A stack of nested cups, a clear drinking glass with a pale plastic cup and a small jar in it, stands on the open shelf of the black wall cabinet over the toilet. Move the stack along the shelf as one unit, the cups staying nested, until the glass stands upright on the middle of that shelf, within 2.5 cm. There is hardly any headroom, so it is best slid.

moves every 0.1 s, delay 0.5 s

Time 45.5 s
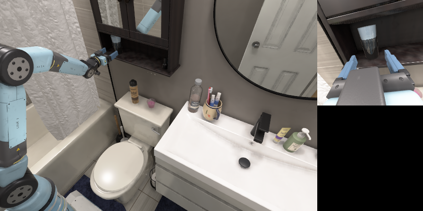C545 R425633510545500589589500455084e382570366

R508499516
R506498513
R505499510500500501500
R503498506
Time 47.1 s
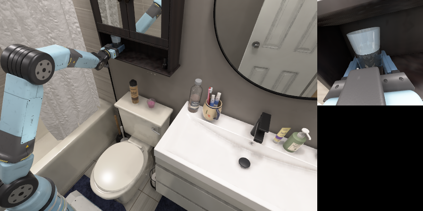C545 R434633528545500589589500455063e390579380

R500498500
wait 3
R501498499
R503499499
R508499497e508502497
R514498495
R521498492
R525498491
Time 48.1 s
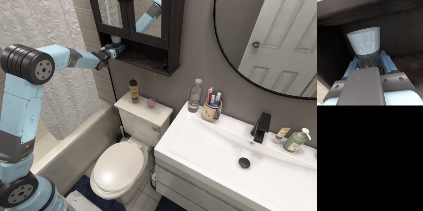C545 R434633528545500589589500455062e390579380

R529499489
R529499487
R530498486
R529498486
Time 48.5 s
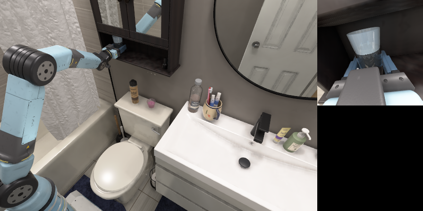C545 R438633527545500589589500455062e392580379

R529499486
R528499486
R527499486
R523499487
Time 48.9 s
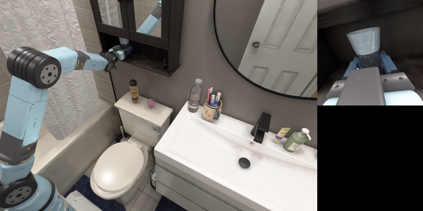C545 R449633523545500589589500455062e397580375

R517499490
R513499493
R508499495
hold
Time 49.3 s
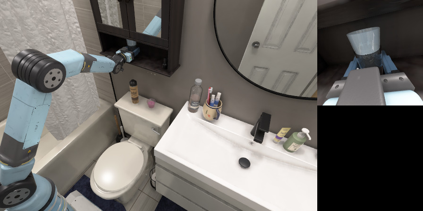C545 R462633517545500589589500455062e403581371

hold
hold
R500499500500500500522
hold
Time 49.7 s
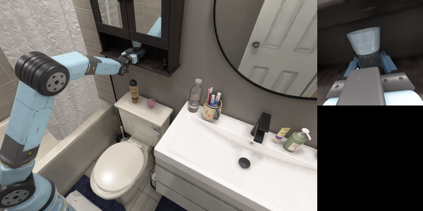C545 R469633513545500589589500455062e407581368

hold
hold
hold
hold
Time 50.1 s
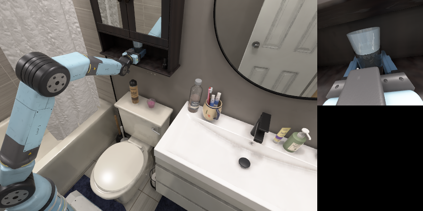C545 R470633512545500589589500455062e407581368

R499498498
R498498496
R496498491
R492499483
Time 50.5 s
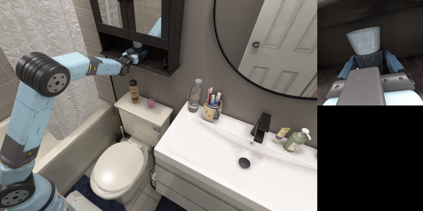C545 R470633512545500590590500455084e407581368

R487498473
R483498465
R481498462e483482473
R480498461
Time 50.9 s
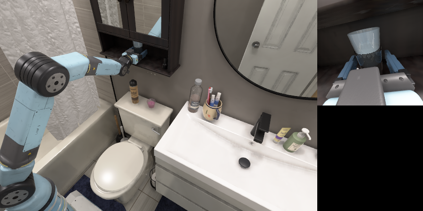C545 R470633511545500590590500455084e407581367

R482499462
R482499465
R486499471
R488499478
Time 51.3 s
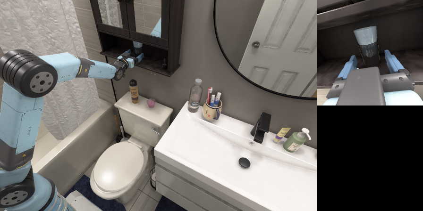C545 R464633499545500589589500455084e402576361

R494499486
R497498492
R499499497
hold
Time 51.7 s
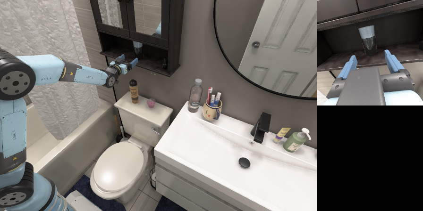C545 R456633484545500589589500455084e393569350

hold
hold
hold
hold
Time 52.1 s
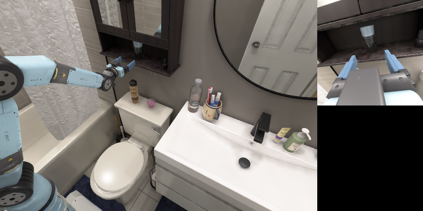C545 R454633479545500590590500455084e388566346

hold
hold
hold
hold
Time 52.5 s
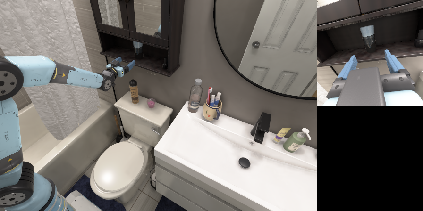C545 R454632479545500590590500455084e388566346

hold
hold
hold
hold
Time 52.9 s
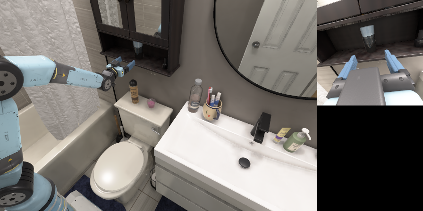C545 R454632479545500589589500455084e388566346

hold
hold
hold
hold
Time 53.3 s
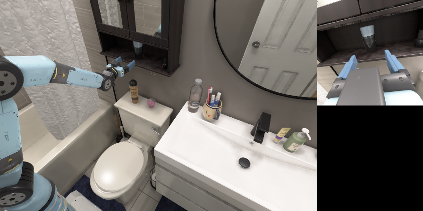C545 R454632479545500589589500455084e388566346

done
